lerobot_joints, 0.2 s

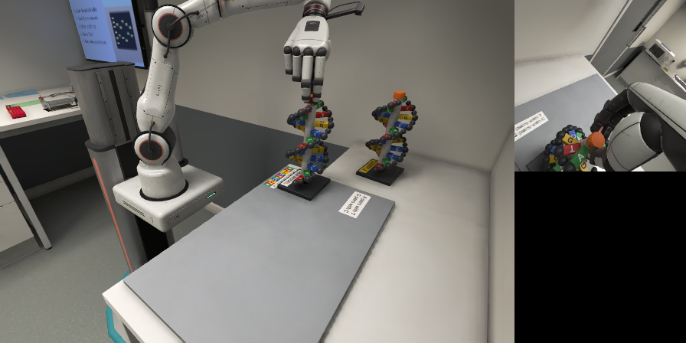R joints -43 12 71 -91 142 50, 502 231 1205, 0 1 -100, 32 -95 -1, 22, tips 20 43 177, 33 87 178, 8 87 177, -14 61 80, -31 59 72. Torso joints 446. Base. Camera 819 -453 1373, -52 70 -48, 80 59 -1
{"j1.pos": -42.6, "j2.pos": 11.8, "j3.pos": 70.6, "j4.pos": -90.9, "j5.pos": 141.9, "j6.pos": 49.8, "grip.pos": 16, "thumb_x.pos": 19.7, "thumb_y.pos": 43.3, "thumb_z.pos": 176.8, "index_x.pos": 33.4, "index_y.pos": 87.0, "index_z.pos": 177.9, "middle_x.pos": 8.3, "middle_y.pos": 86.9, "middle_z.pos": 177.2, "ring_x.pos": -14.1, "ring_y.pos": 61.4, "ring_z.pos": 79.6, "little_x.pos": -31.0, "little_y.pos": 59.2, "little_z.pos": 72.4, "t1.pos": 446.5, "forward.pos": 0.0, "left.pos": 0.0, "turn_left.pos": 0.0}

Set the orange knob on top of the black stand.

{"j1.pos": -42.6, "j2.pos": 12.2, "j3.pos": 70.5, "j4.pos": -91.3, "j5.pos": 142.4, "j6.pos": 49.1, "grip.pos": 5, "thumb_x.pos": 22.4, "thumb_y.pos": 60.3, "thumb_z.pos": 172.4, "index_x.pos": 31.8, "index_y.pos": 78.3, "index_z.pos": 175.1, "middle_x.pos": 8.1, "middle_y.pos": 80.4, "middle_z.pos": 174.6, "ring_x.pos": -14.5, "ring_y.pos": 61.1, "ring_z.pos": 79.7, "little_x.pos": -30.4, "little_y.pos": 59.0, "little_z.pos": 73.0, "t1.pos": 446.3, "forward.pos": -0.1, "left.pos": 0.0, "turn_left.pos": 0.0}
